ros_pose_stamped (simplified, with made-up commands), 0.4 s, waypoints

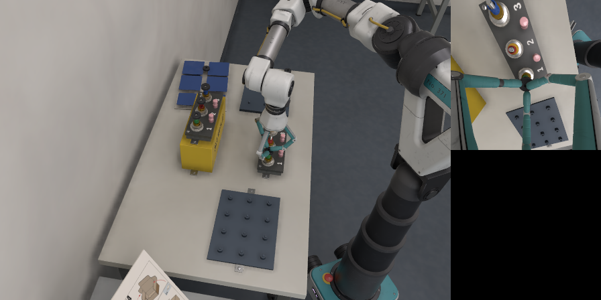R 283 -320 66, 1 0 -100, -13 99 0, 14, tips 0 -15 166, 7 4 164, -14 10 167. Base. Camera 743 461 1063, -25 -63 -74, -94 35 2
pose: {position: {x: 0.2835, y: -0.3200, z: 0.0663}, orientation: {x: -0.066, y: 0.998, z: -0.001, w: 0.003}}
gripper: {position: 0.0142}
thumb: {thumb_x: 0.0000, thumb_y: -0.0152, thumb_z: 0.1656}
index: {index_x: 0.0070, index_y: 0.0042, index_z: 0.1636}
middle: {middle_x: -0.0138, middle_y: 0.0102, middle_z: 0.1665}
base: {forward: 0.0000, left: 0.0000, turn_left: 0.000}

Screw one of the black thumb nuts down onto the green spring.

pose: {position: {x: 0.2834, y: -0.3198, z: 0.0651}, orientation: {x: 0.267, y: 0.964, z: 0.003, w: -0.001}}
gripper: {position: 0.0013}
thumb: {thumb_x: 0.0000, thumb_y: -0.0121, thumb_z: 0.1651}
index: {index_x: 0.0071, index_y: 0.0044, index_z: 0.1634}
middle: {middle_x: -0.0083, middle_y: 0.0014, middle_z: 0.1617}
base: {forward: -0.0003, left: -0.0006, turn_left: 0.001}
